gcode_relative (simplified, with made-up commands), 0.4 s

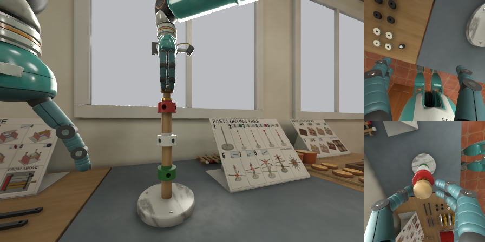R 527 -196 355, -1 0 -100, -92 38 1, 44, tips 0 -31 145, 12 30 147, -12 30 147. L 418 64 192, 0 0 -100, 0 -100 0, 126, tips 0 75 145, 12 -74 147, -12 -74 147. Base. Head -31 0. Camera 186 -46 253, 86 -51 0, -51 -86 0

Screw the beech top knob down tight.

T1 G91 G1 X0.4 Y0.1 Z0.1 A0.2 B0.1 C49.6 S44.8
